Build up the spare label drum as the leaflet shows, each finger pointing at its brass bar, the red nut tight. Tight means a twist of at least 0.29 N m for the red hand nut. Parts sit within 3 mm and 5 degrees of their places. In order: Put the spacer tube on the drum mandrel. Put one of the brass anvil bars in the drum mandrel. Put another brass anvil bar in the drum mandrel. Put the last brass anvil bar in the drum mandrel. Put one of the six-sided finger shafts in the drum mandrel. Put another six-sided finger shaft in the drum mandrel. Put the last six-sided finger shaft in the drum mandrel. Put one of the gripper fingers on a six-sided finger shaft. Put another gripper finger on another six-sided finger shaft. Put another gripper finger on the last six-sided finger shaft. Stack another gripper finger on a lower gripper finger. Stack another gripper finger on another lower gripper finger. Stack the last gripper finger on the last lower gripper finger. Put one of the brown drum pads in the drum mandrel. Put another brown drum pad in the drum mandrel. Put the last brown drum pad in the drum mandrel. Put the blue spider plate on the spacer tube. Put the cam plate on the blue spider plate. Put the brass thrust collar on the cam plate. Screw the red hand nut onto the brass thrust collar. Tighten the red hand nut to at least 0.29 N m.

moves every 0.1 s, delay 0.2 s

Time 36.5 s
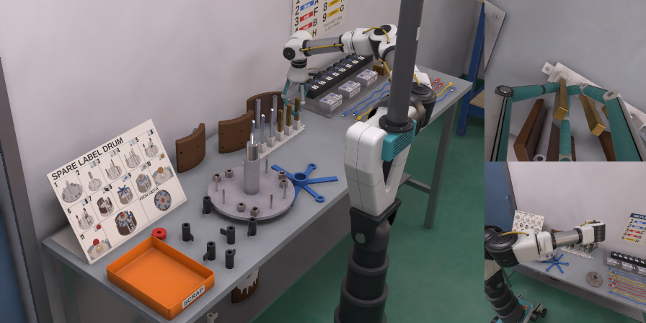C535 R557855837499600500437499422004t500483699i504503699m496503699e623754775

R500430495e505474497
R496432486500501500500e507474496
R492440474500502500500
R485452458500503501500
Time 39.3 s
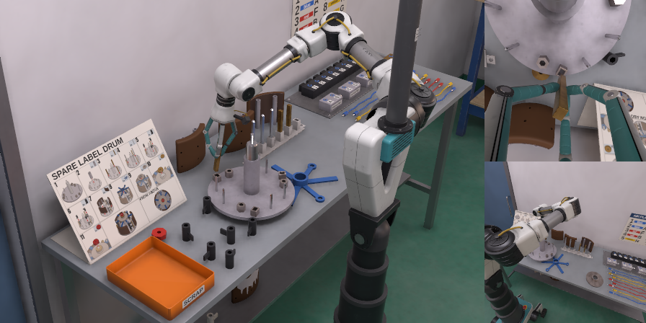C535 R483841738485599503417488446004t500483699i504503699m496503699e578740761

hold
R501498498
hold
hold
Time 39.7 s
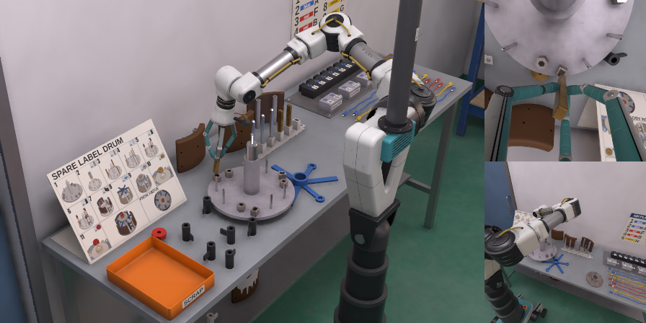C535 R483842738484599503417488446004t500483699i504503699m496503699e579741762

R500500498
R500503498
R501505498
R503504498
R505502497
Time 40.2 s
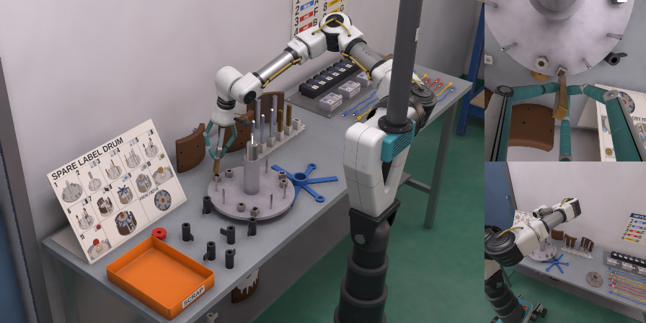C535 R483842738484599503417488446004t500483699i504503699m496503699e578741762

R506502497
R506502497
R502502498499500498500
R498502499498500495500
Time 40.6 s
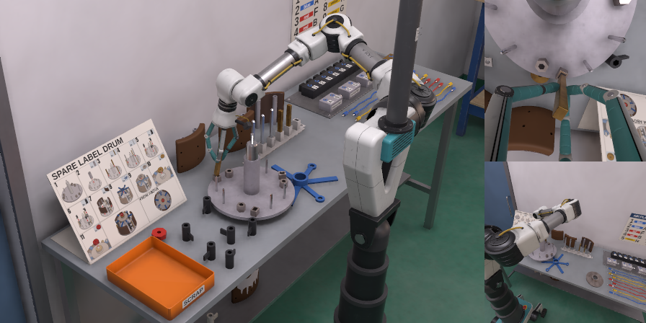C535 R485844738484599503417488446004t500483699i504503699m496503699e579742762

R494502500498500493500
R493502500498500493500
R493502501498500493500
R493501501498500493500
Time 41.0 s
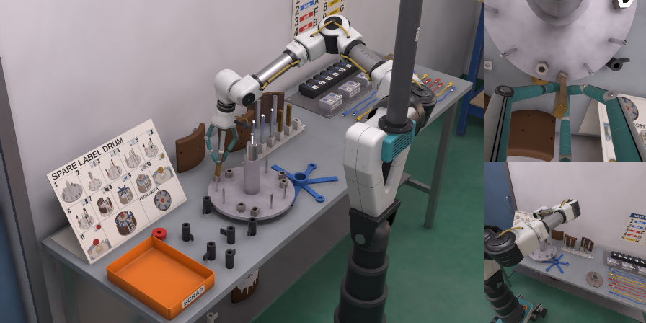C535 R485846738488599502416491446004t500483699i504503699m496503698e577743761

R493502501499500493500
R495503499
R498503499500500498500e493504496
R500503499e498502499
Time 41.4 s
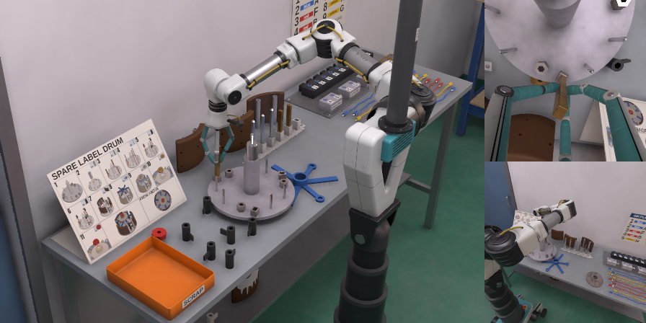C535 R482847739497600499416497446004t500483699i504503699m496502698e569745757

R501503499500500500500e498502499
R500503499e498502499
R500504498
hold
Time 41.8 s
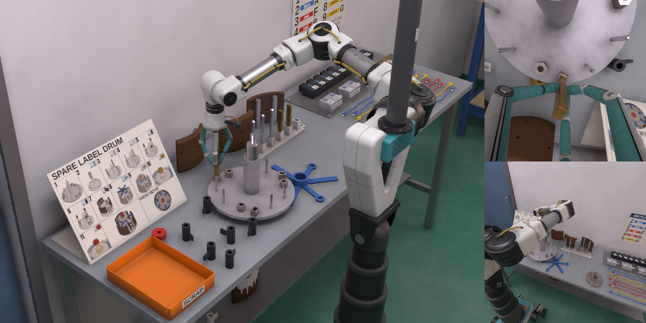C535 R482849739498600499416498446004t500483699i504503699m496503699e569746757

hold
hold
hold
hold
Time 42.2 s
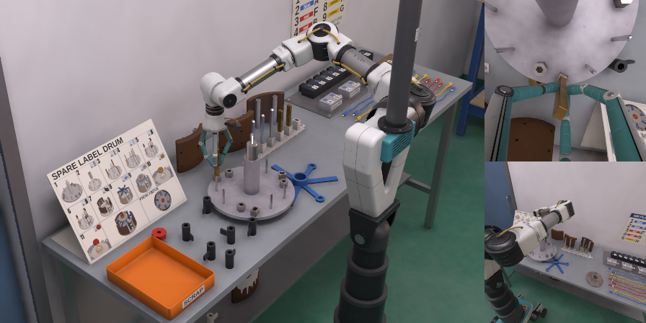C535 R482850739498600499416498446004t500483699i504503699m496503698e569746756

R501499499
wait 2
Rt500510497i487492494m513493494
Rt500501500i499499500m501499500
R500498499t500499500i501500500m499500500
